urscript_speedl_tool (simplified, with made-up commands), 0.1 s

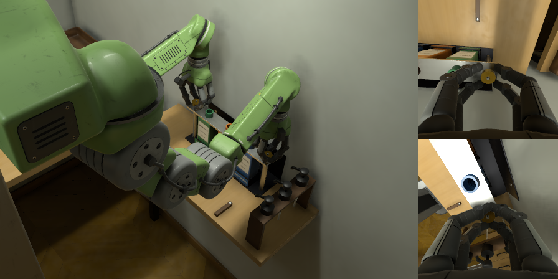R 210 932 881, 0 100 0, 94 -1 33, 0, tips 20 -1 142, 18 6 147, -18 5 145, -18 -3 144. L 2 932 1099, 0 100 0, -72 0 69, 19, tips 18 17 146, 18 -17 146, -18 -17 147, -18 17 147. Base. Camera 1089, 3 71 71, 100 -5 0

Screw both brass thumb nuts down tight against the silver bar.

right: speedl(in_tool([0.000, 0.000, 0.000, 0.00, 0.00, 0.00]), a=5)
right: rq_move(255)
right: set_thumb([0.000, 0.000, 0.000])
right: set_index([0.000, 0.000, 0.000])
right: set_middle([0.000, 0.000, 0.000])
right: set_ring([0.000, 0.000, 0.000])
left: speedl(in_tool([-0.005, -0.003, 0.001, 0.00, 0.00, 0.00]), a=5)
left: rq_move(227)
left: set_thumb([0.000, -0.024, 0.000])
left: set_index([0.000, 0.021, 0.000])
left: set_middle([0.000, 0.024, 0.000])
left: set_ring([0.000, -0.024, 0.000])
set_base([0.000, 0.000, 0.00])
